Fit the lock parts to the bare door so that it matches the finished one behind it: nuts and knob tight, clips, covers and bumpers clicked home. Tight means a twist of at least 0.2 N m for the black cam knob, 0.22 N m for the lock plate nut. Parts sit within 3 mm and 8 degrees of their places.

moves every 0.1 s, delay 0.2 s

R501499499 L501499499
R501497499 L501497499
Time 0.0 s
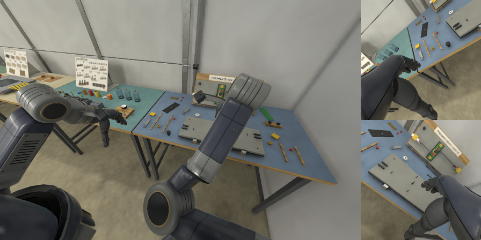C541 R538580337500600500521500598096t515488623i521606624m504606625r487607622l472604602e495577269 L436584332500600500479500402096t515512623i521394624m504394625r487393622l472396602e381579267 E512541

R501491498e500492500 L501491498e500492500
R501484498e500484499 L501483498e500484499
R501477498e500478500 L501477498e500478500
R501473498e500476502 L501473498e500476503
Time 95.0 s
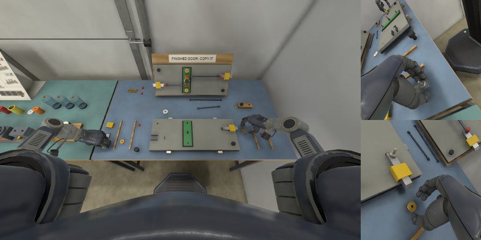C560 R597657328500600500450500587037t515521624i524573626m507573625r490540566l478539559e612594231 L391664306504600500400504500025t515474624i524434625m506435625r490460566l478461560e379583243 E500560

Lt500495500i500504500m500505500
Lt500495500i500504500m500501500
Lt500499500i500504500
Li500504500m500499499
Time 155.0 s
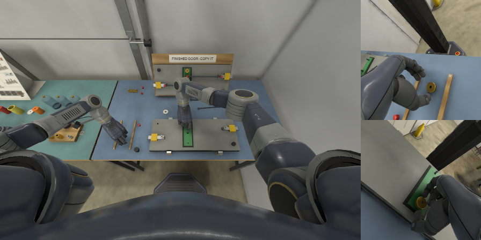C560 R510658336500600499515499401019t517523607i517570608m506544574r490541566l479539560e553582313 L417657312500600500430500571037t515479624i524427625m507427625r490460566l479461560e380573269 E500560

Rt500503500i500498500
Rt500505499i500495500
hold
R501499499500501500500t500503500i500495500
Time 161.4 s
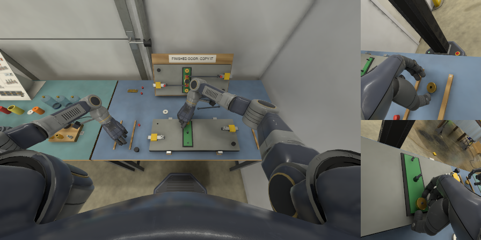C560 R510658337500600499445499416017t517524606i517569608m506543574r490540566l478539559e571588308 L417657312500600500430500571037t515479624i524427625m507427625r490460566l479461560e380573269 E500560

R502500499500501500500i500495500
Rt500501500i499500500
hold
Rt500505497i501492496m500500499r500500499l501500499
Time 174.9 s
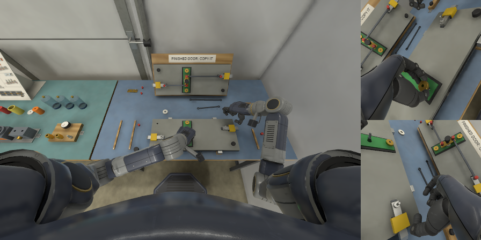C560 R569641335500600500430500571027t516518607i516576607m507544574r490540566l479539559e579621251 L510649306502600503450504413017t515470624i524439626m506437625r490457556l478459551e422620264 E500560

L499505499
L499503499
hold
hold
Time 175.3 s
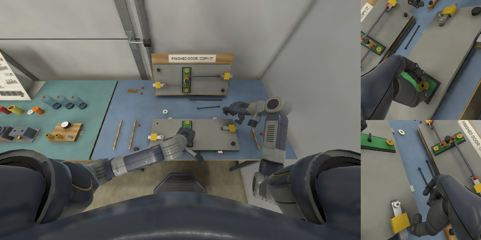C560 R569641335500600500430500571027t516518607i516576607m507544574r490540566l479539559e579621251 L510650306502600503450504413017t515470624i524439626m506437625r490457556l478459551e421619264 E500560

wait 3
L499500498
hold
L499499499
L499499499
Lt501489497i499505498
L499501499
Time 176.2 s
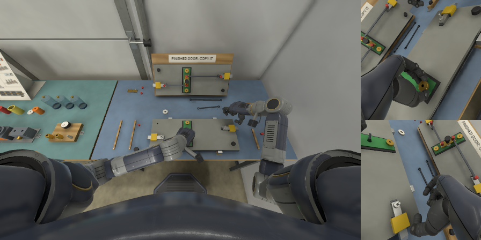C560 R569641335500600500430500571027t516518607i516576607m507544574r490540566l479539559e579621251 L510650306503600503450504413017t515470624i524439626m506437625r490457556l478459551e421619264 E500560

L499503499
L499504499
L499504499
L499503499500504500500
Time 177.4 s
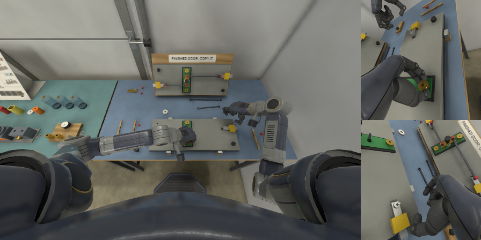C560 R569641335500600500430500571027t516518607i516576607m507544574r490540566l479539559e579621251 L510652306504600501407504463017t516469624i524438625m506437625r490457556l478459551e406596289 E500560

L498500499500530500500e510457535
L498500500500531500500
L499500500500533500500
L499500500499536500500
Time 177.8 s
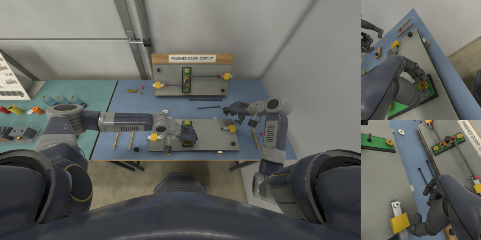C560 R569641335500600500430500571027t516518607i516576607m507544574r490540566l479539559e578621250 L510653306503600499400503508017t516469624i524438626m506437625r490457556l478459551e409579304 E500560

L499500499499541499500
L499500499499546499500t498491497
L499500499500551500500e547499519
L499500499500553500500
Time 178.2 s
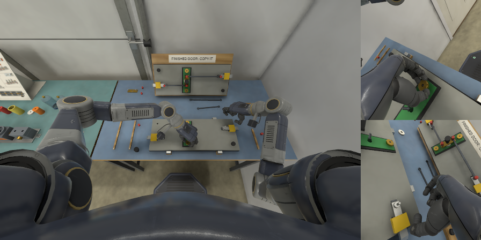C560 R569641335500600500430500571027t516518607i516576607m507544574r490540566l479539559e578622251 L510653306503600497421504562017t517469624i524438626m506437625r490457556l478459551e421582309 E500560

L500500499500554500500e560489517
L499500499500555501500
L499500499500555501500e560487505
L499500499500555500500
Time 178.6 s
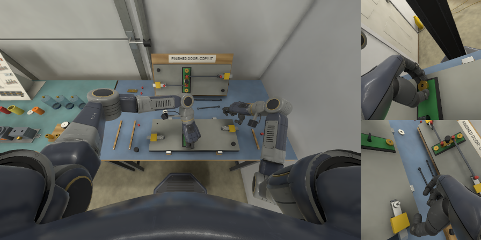C560 R569641335500600500430500571027t516518607i516576607m507544574r490540566l479539559e578621251 L510652306500600496490504599017t516470624i524439625m506437625r490457556l478459551e446578316 E500560

L499500499500555500500e548487497
L499499499500544500500
L499499499500522500500
hold
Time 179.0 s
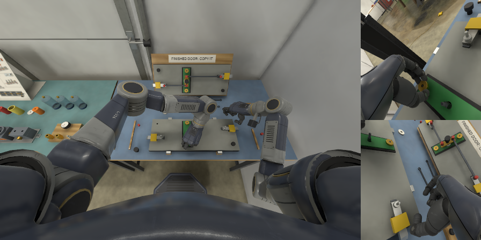C560 R569641335500600500430500571027t516518607i516576607m507544574r490540566l479539559e578622251 L510652306497600497566504575017t516470624i524439625m506437625r490457556l478459551e465572315 E500560

hold
hold
L499499499501500500500t500494499i499502499m500503499
Lt500499500i500501500m500501500
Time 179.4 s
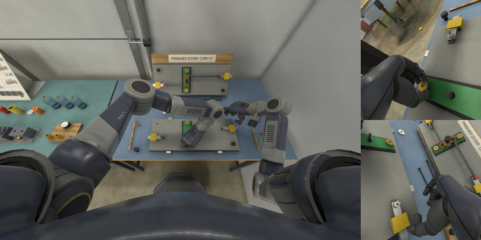C560 R569641335500600500430500571027t516518607i516576607m507544574r490540566l479539559e578621251 L510652306496600497574504567017t515470624i524439625m506437625r490457556l478459551e466572315 E500560

Lt500501500i500499500m500499500
Lt500503500i500497500m500497500
Lt500504500i500496500m500496500
Lt500505500i500493500m500495500r500501502l500501501
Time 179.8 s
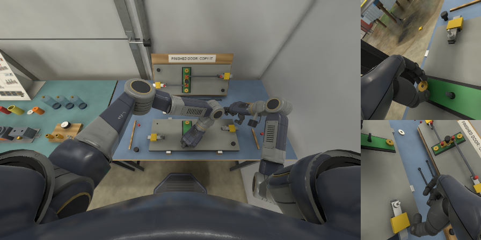C560 R569641335500600500430500571027t516518607i516576607m507544574r490540566l479539559e578621251 L510652306496600498574504567020t515472624i524438625m506436626r490457556l478459551e466572315 E500560

Lt500502500r500501504l500501503
hold
Lr500501506l501501505
hold
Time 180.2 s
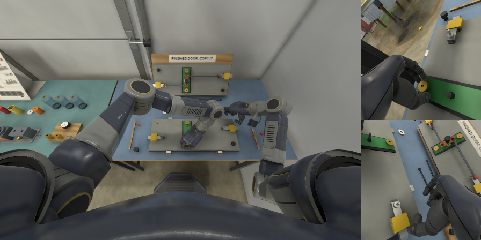C560 R569641335500600500430500571027t516518607i516576607m507544574r490540566l479539559e578621251 L510652306496600498574504567030t515476624i524431625m506431626r490458559l478460553e466572315 E500560

Lr500500504l500500503
L499497499r500500502l500500502
L499491499r500500502l500500502
L499480499
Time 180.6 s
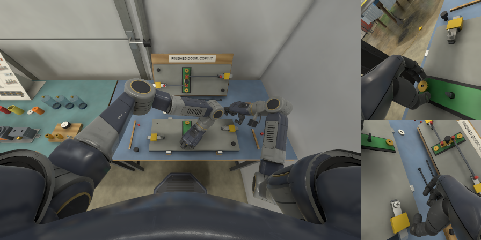C560 R569641335500600500430500571027t516518607i516576607m507544574r490540566l479539559e578621251 L510652306496600498574504567030t515476624i524431625m506431626r490459564l478460557e466572315 E500560

L499478499
L499488499r500501501
Ll501501501
hold
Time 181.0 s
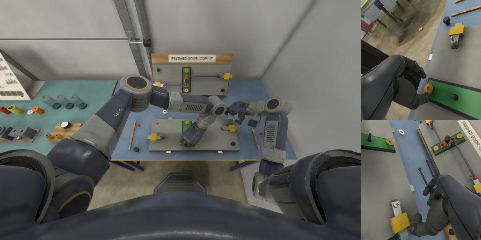C560 R569641335500600500430500571027t516518607i516576607m507544574r490540566l479539559e578621251 L510645306497600498574504567030t515476624i524431625m506431626r490459565l478460559e465569316 E500560

hold
Lt499501500i499498500
Lt499508502i498490502m499506497
Lt499520502i496477502m499522478
Lt500530500i494471500m499524462
Lt501529497i493475496m499516460
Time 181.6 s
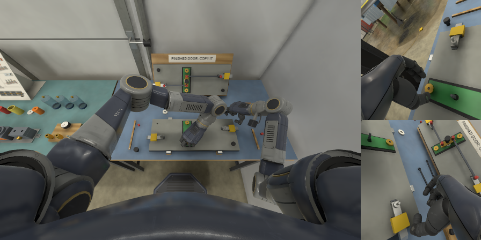C560 R569641335500600500430500571027t516518607i516576607m507544574r490540566l479539559e578621251 L510645306496600498574504567035t515480625i523425627m506434624r490460566l479461560e465569316 E500560

Li494484496m500504474
Li498493498m501501485
Li499495498m501501492
hold
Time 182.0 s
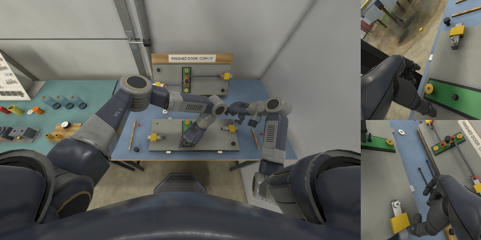C560 R569641335500600500430500571027t516518607i516576607m507544574r490540566l479539559e578621251 L510645306496600498574504567069t515511623i516398625m506455580r490460566l479461560e465569316 E500560

L499499498500500499500t500493501i499508501
L500500496501500497500t500488501i499516500e496497501
L500500497502497497500t500486501i500517496e494496502
L499500498501493498500t500488497i500514489
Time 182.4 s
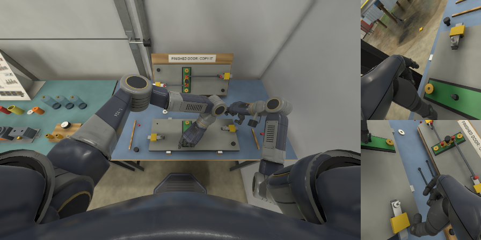C560 R569641335500600500430500571027t516518607i516576607m507544574r490540566l479539559e578621251 L510645306498600498574503567066t515509624i515399625m506456574r490460566l479461560e464569316 E500560

L499500499500486499500t500489491i501513484
L499499500500477500500t500487483i501511488
L499499500500468500500i501510493e477506502
L499500500500460500500t500489490i500503498
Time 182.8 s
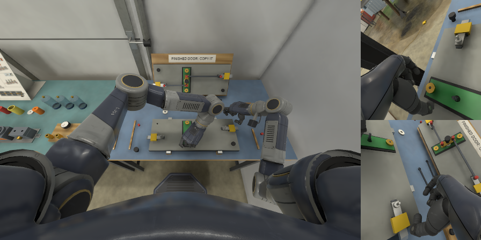C560 R569641335500600500430500571027t516518607i516576607m507544574r490540566l479539559e578621251 L511645305500600500562500578038t516492619i516421611m506456574r490460566l479461560e459570317 E500560

L499500499500454500500t501491496i501505499e459509499
L499500499500451499500t500495499i501506498m500500499r500500499l500500499
L499499500501449499500t500501500i500502500m499500500r500499500l500499500e449508493
L499499500500449500500t500499500i500501501m500500501r500499500
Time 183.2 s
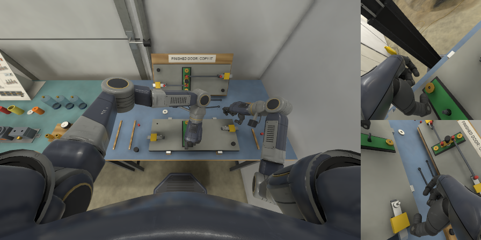C560 R569641335500600500430500571027t516518607i516576607m507544574r490540566l479539559e578621250 L511645306500600500504500600022t516479606i517428607m506456574r490460566l479461560e442574317 E500560

L498499500500450500500t501498500i500499501m500500501r500500501e451505486
L498500500500450500500t500498499i500502499
L499500499500452499500t501490497i502511496m500500497r500500498l500500498e461497485
L499502499501457499500t500499500i500499500m500500499r500500499l500501500
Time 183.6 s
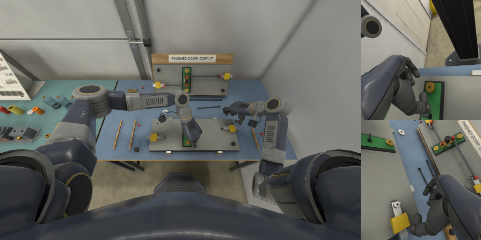C560 R569641335500600500430500571027t516518607i516576607m507544574r490540566l479539559e578621251 L511645306499600500432500574019t517477607i517430608m506456575r490460566l479460560e421576311 E500560

L498504499501461500500m500500501
L499504498500463500500i499494502m500500502r500500501e484502490
L499504498500465500500m500500501e486521483
L499505498500467500500e488535476
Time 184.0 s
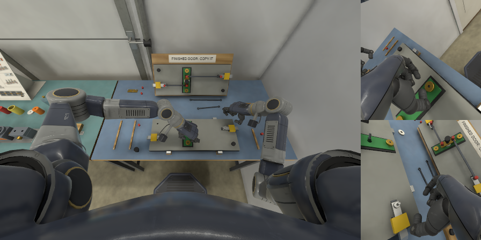C560 R569641335500600500430500571027t516518607i516576607m507544574r490540566l479539559e578621251 L510647307499600501402499518016t517475606i517431607m506456574r490460565l479461559e411574307 E500560

L499505499500467500500e493544470
L500504500501466500500e500549466
L500505500501464500500e508551463
L499505500501460500500e517551460
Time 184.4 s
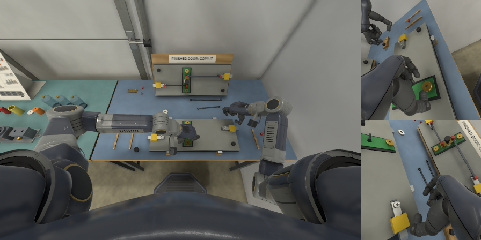C560 R569641335500600500430500571027t516518607i516576607m507544574r490540566l479539559e578622251 L510649306500600499405500468018t517476606i517430607m506456575r490460566l479461560e407592294 E500560

L499505499500461501500
L499508499500476501500
L499511499501492501500
L498512499
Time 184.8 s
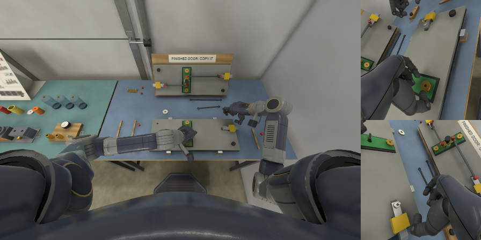C560 R569641335500600500430500571027t516518607i516576607m507544574r490540566l479539559e579621251 L510651306501600499436500423018t517476606i517430607m506456575r490460566l479461560e415610280 E500560

L498511499
L499508499
L499507499
L499507499
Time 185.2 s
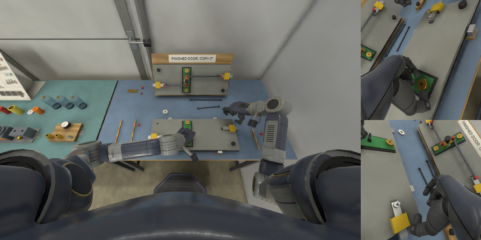C560 R569641335500600500430500571027t516518607i516576607m507544574r490540566l479539559e579621251 L510656306500600500438500421018t517476606i517430607m506456575r490460566l479461560e415610278 E500560

L500506499
hold
hold
Lt501499500
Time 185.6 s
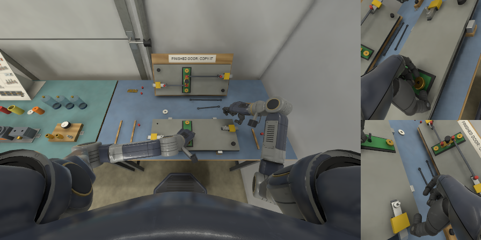C560 R569641335500600500430500571027t516518607i516576607m507544574r490540566l479539559e579621251 L510658307500600500438501421018t517476606i517431607m506456575r490460566l479461560e414611278 E500560

L499498498t501495500i500504501
L499495498
Li500505500
L500498499500501500500t500498500i501505500
Li500501500
